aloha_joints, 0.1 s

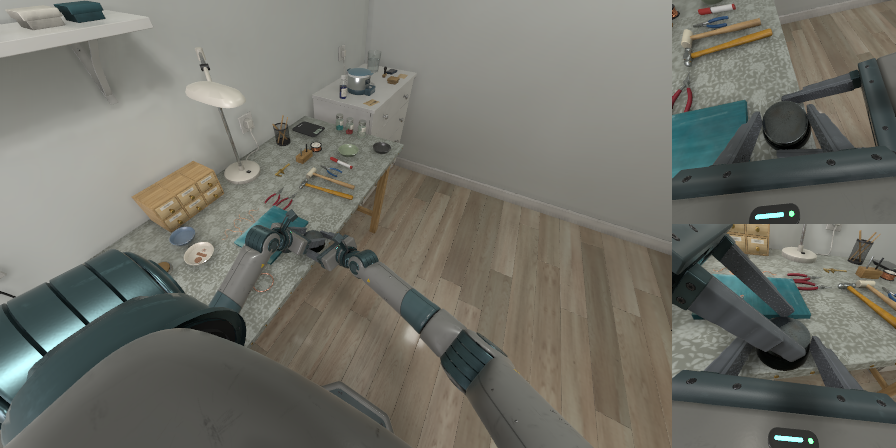R joints 40 -9 -78 61 -124 18 -21, 534 390 19, 22 87 -44, 97 -24 0, 89. L joints -11 17 15 121 -153 66 -8, 537 394 46, 73 -5 -68, -7 -100 0, 76. Torso joints 761. Camera 121 43 733, 56 34 -76, 52 -86 0
[-0.185, 0.303, 0.256, 2.108, -2.669, 1.159, -0.136, 0.59, 0.691, -0.162, -1.369, 1.072, -2.167, 0.321, -0.363, 0.70, 0.761]

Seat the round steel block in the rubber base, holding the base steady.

[-0.217, 0.290, 0.264, 2.105, -2.666, 1.089, -0.158, 0.51, 0.688, -0.161, -1.367, 1.079, -2.172, 0.327, -0.359, 0.69, 0.761]
